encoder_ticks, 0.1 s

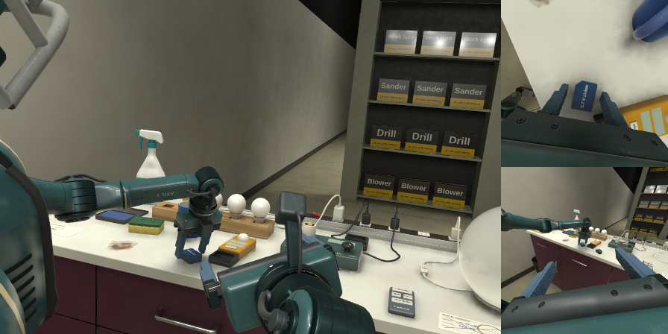R joints 27 30 -9 131 -87 65 -38, 385 -58 1162, 22 97 -11, 94 -18 28, 110. L joints 58 53 -47 65 -132 101 103, 511 534 925, -7 31 -95, 98 22 0, 60. Torso joints 413. Camera 147 -499 1368, 44 88 -19, 90 -44 7
2350,2389,1948,3538,1056,2786,1614,110,2709,2653,1518,2788,543,3200,3221,60,413

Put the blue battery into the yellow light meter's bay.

2350,2389,1948,3538,1056,2786,1614,110,2709,2653,1518,2788,543,3200,3220,20,413
